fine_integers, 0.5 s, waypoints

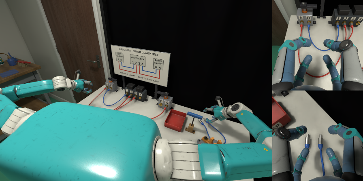R 555 -481 84, 58 42 -70, 1 -86 -51, 58, tips 0 -36 123, 36 0 123, 0 36 123, -35 0 123. L 501 326 217, 80 -24 -55, 19 -77 61, 37, tips 0 25 123, 25 0 123, 0 -25 123, -25 0 123. Base. Camera -197 -227 719, 80 24 -55, 27 -96 -4
55509,-48059,8426,-24974,2092,-7933,5788,0,-3577,12317,3576,0,12323,0,3551,12331,-3540,0,12328,50116,32566,21656,23104,6265,11057,3698,0,2489,12341,2535,0,12315,0,-2549,12329,-2531,0,12345,0,0,0

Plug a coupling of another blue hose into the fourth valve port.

56903,-48299,4591,-24917,2173,-8029,4381,0,-2740,12317,2794,0,12323,0,2769,12332,-2757,0,12328,50098,32559,21664,23104,6264,11058,3694,0,2497,12340,2545,0,12311,0,-2602,12346,-2529,0,12372,15,0,1
